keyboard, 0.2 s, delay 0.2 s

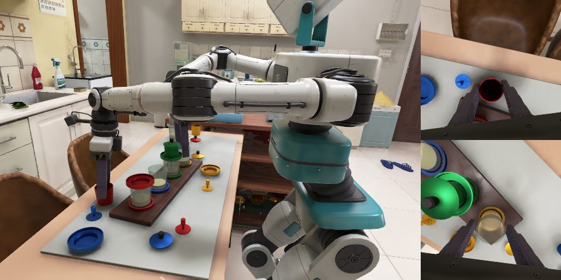R -89 357 920, 8 100 3, -36 0 93, 70. L -289 388 667, -9 100 -2, -20 0 98, 49. Base. Camera 439, 1 32 95, 100 -4 0

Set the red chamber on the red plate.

R> r7 L> r7 x5
